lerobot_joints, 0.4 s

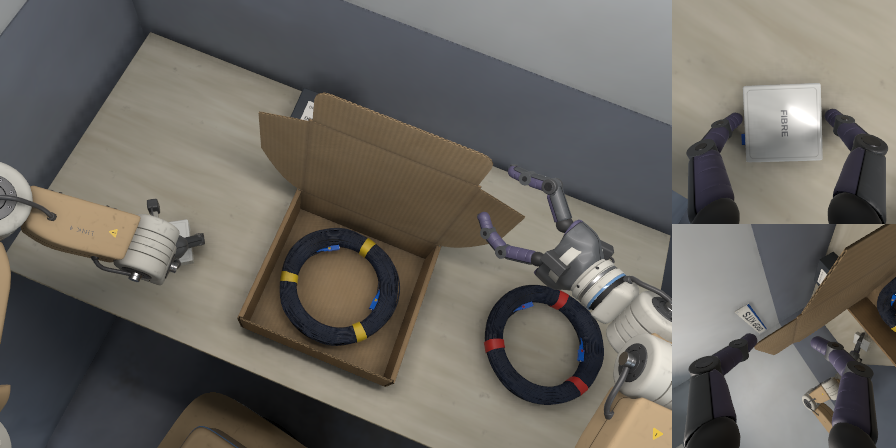R joints 108 12 -82 20 -53 49 -90, 652 -99 1191, 40 87 -30, -57 -3 -82, 63, tips 0 -40 146, 0 40 146. L joints 108 35 -130 113 -69 -22 -61, 421 362 816, 30 29 -91, 69 -73 0, 98, tips 0 57 146, 0 -58 147. Torso joints 445. Base. Camera 253 -13 1864, 34 11 -93, 53 -85 9
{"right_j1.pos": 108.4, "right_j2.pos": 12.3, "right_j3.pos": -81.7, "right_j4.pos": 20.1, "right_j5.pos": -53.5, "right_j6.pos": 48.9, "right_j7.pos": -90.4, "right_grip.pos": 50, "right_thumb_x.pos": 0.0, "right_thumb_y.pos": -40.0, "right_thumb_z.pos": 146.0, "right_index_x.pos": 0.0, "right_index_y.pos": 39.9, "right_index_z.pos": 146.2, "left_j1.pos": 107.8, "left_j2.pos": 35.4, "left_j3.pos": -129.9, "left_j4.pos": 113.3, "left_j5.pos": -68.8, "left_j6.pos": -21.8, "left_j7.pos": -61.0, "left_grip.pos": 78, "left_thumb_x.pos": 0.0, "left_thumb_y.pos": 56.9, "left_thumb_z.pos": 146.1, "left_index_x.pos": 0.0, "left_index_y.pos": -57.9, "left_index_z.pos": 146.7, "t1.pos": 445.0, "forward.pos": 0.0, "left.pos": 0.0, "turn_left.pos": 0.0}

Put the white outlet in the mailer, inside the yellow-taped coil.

{"right_j1.pos": 108.4, "right_j2.pos": 12.3, "right_j3.pos": -81.7, "right_j4.pos": 20.1, "right_j5.pos": -53.5, "right_j6.pos": 48.9, "right_j7.pos": -90.4, "right_grip.pos": 51, "right_thumb_x.pos": 0.0, "right_thumb_y.pos": -40.3, "right_thumb_z.pos": 146.0, "right_index_x.pos": 0.0, "right_index_y.pos": 40.3, "right_index_z.pos": 146.3, "left_j1.pos": 107.9, "left_j2.pos": 35.4, "left_j3.pos": -129.9, "left_j4.pos": 113.3, "left_j5.pos": -68.8, "left_j6.pos": -21.8, "left_j7.pos": -61.0, "left_grip.pos": 54, "left_thumb_x.pos": 0.0, "left_thumb_y.pos": 50.9, "left_thumb_z.pos": 147.1, "left_index_x.pos": 0.0, "left_index_y.pos": -41.1, "left_index_z.pos": 146.7, "t1.pos": 445.0, "forward.pos": 0.0, "left.pos": 0.0, "turn_left.pos": 0.0}
